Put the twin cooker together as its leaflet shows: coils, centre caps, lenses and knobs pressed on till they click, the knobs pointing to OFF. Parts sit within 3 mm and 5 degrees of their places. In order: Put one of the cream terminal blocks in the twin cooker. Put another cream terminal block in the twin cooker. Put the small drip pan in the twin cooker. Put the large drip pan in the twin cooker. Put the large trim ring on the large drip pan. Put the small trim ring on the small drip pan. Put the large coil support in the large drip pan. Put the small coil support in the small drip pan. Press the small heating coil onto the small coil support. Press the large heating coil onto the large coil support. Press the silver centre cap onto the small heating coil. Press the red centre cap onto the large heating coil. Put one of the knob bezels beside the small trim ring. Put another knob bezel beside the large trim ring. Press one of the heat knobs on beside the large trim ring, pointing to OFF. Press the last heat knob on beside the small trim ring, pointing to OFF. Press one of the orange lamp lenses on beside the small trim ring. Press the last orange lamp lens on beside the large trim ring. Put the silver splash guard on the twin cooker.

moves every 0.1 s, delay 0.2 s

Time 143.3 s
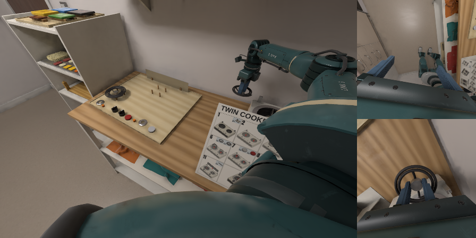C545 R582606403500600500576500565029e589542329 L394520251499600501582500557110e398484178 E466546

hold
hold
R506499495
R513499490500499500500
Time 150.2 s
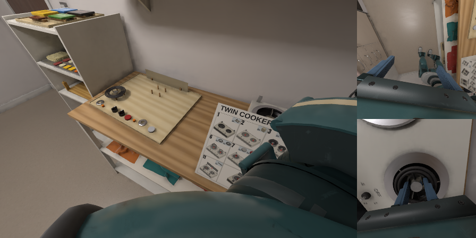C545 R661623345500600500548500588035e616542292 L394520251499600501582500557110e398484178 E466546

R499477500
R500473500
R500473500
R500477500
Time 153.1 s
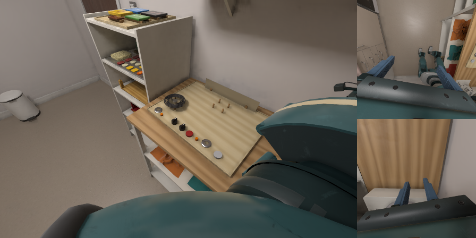C545 R661606345499600500548501588035e617535287 L394520251499600501582500557110e398484178 E466546

B524506514
B510502506
hold
hold
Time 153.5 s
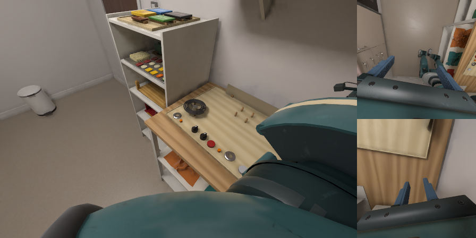C545 R662606345499600500548501588035e618535287 L394520251500600500582500557110e398484178 E466546

hold
hold
hold
hold
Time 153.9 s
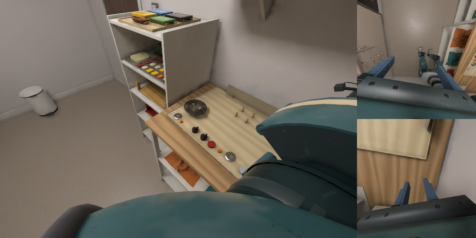C545 R661606345499600500548501588035e617535287 L394520251499600501582500557110e398484178 E466546

hold
R492500503
R482500507500501500505
R471500512500502500500
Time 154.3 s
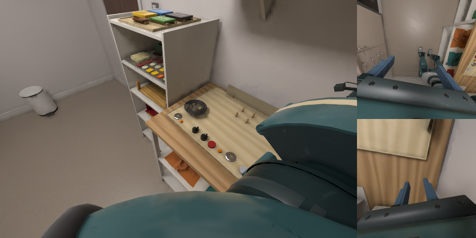C545 R660606346499600500548501588035e617534287 L394520251499600501582500557110e398484178 E466546

R462501516500502500500
R454501519500503500497
R450501521500504500500
R449501522500504500500e498500508
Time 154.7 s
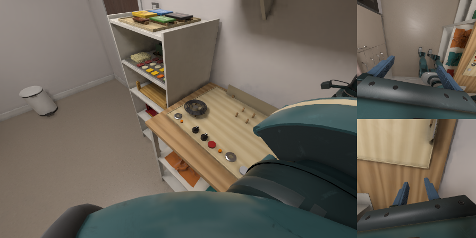C545 R644607352499600500551500586037e618531286 L394520251499600501582500557110e398484178 E466546

R449501522500504501500e497502511
R448500522500504501500e496502514
R448501521500504500500e495504517
R448501522500504500500
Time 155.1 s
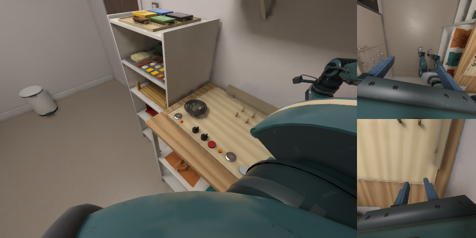C545 R622607362499600500556500583037e616531290 L394520251499600501582500557110e398484178 E466546

R449501522500505500500
R449501521500505500500
R449501521500504500500
R449501521500504500500
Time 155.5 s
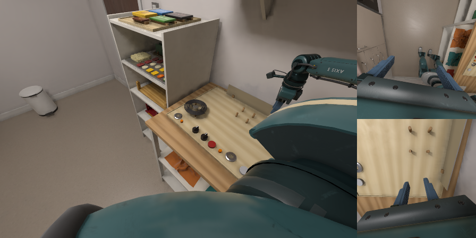C545 R600607371500600500562500579037e613534300 L394520251499600501582500557110e398484178 E466546

R448501522500505500500
R449500522500505500500
R449500522500505501500
R450501521500505500500
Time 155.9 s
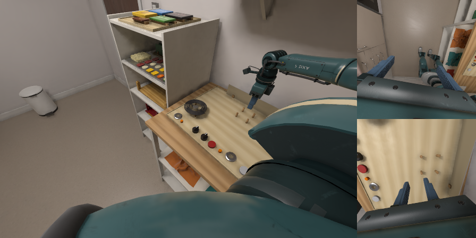C545 R580608380500600500566500575037e605538313 L394520251499600501582500557110e398484178 E466546

R449501521500504500500
R448501522500504500500e467508531
R449501522500505500500
R449500521501504500500
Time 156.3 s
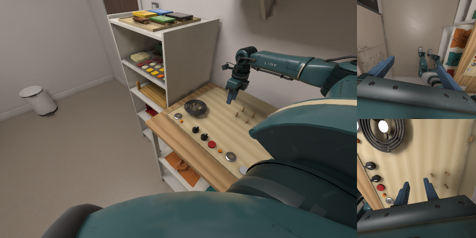C545 R558608389500600500571500570037e592543326 L394520251499600501582500557110e398484178 E466546

R449503520500504500500
R451510521500504500500
R455519519501503500500
R469530513501502500500
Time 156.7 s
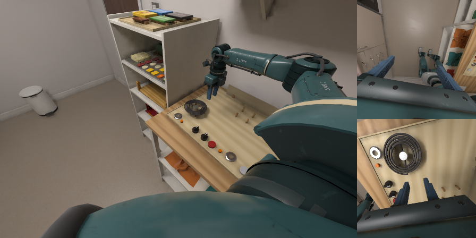C545 R536609399500600499576501565037e574547338 L394520251499600501582500557110e398484178 E466546

R483536508501502500500
R493531504
R498521501500501500500
R500510500
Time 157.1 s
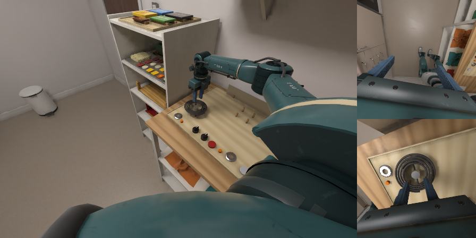C545 R524622404500600500578500562037e562553341 L394520251499600501582500557110e398484178 E466546

hold
hold
hold
hold
hold
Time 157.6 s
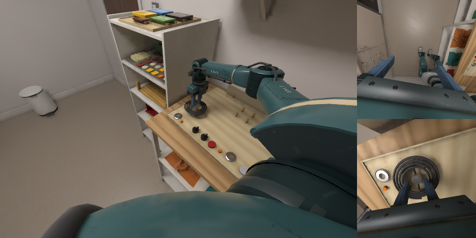C545 R524626404500600500578500562037e561554341 L394520251499600501582500557110e398484178 E466546

hold
hold
hold
R501501499
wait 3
R501505500500498500500
R501510499501497500500
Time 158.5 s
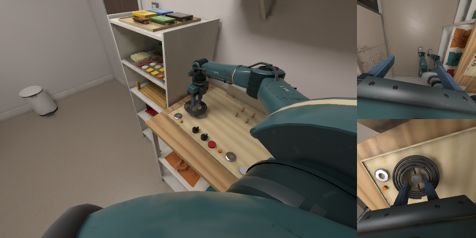C545 R524626404500600500578500562037e561554341 L394520251499600501582500557110e398484178 E466546

R500515499
R500517500
R500515500
R500510500
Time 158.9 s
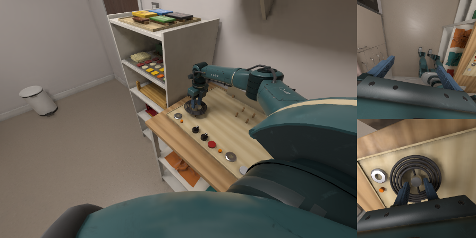C545 R525633403500600500577500564037e560557340 L394520251499600501582500557110e398484178 E466546

R500505500
hold
hold
R500500500500500500482
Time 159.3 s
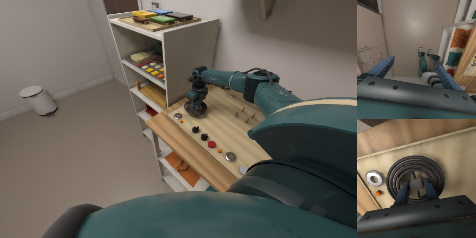C545 R524635403500600501577500564037e559558340 L394520251499600501582500557110e398484178 E466546

hold
hold
hold
hold
hold
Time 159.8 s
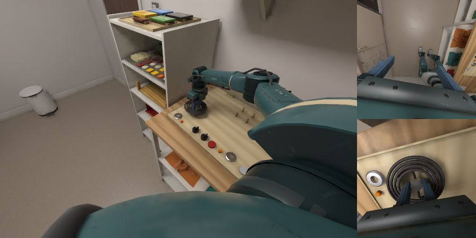C545 R524635403500600501577500564029e559558340 L394520251499600501582500557110e398484178 E466546

R500494500
R500486500
R500476500
R500468500
R500461500
R500458500
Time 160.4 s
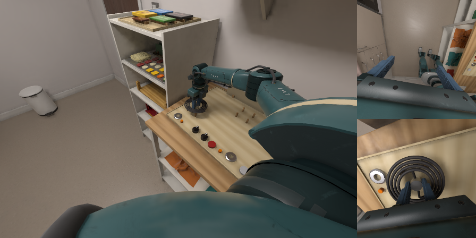C545 R524626403500600501577499564029e563554340 L394520251499600501582500557110e398484178 E466546

R500461500
R500468500
R500477500
R500485500
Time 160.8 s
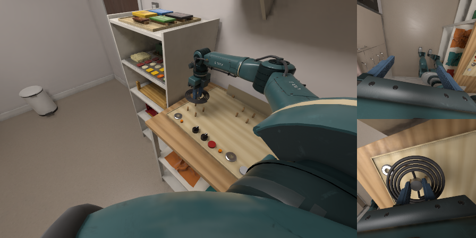C545 R525611403500600501577499564029e566548341 L394520251499600501582500557110e398484178 E466546

R500492500
hold
hold
hold
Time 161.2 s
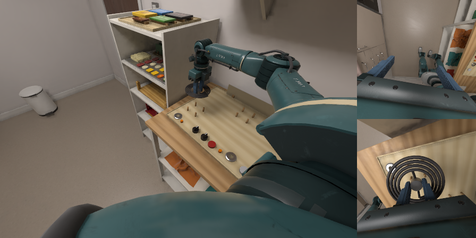C545 R525606403500600501577500564029e566546341 L394520251499600501582500557110e398484178 E466546

B495499496
B484496485
B468492470
R503498498500500501500 B455490459
